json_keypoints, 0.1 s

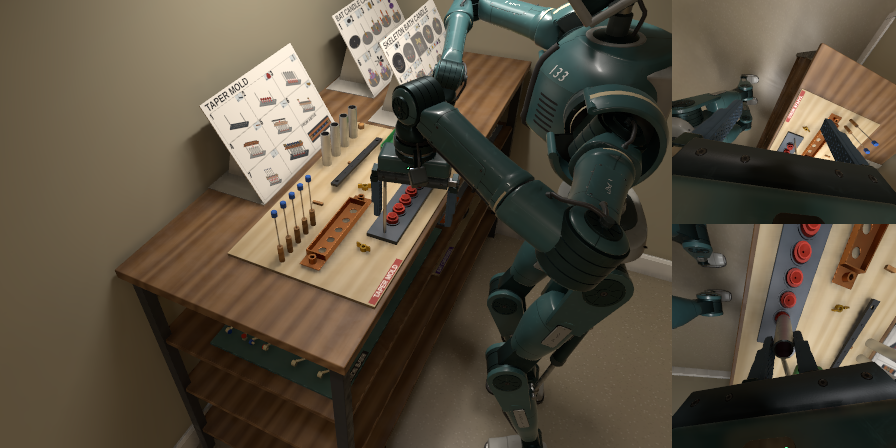R 369 -108 987, 19 6 -98, 95 25 20, 26. L 350 349 1158, 0 0 -100, 100 -7 0, 110. Base. Camera 281 1065 1742, 21 -73 -65, -97 -23 -5
{"right": {"points": [346.0, -114.7, 1104.3, 347.4, -113.6, 982.1, 391.2, -101.8, 991.5]}, "left": {"points": [349.8, 349.2, 1277.8, 414.6, 344.9, 1157.7, 284.9, 353.7, 1157.8]}, "base": [0.0, 0.0, 0.000]}

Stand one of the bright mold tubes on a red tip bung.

{"right": {"points": [357.6, -112.0, 1104.6, 358.3, -110.8, 983.3, 391.4, -101.9, 988.6]}, "left": {"points": [350.0, 349.4, 1277.6, 414.8, 345.0, 1157.6, 285.1, 353.8, 1157.6]}, "base": [-0.1, 0.0, 0.000]}
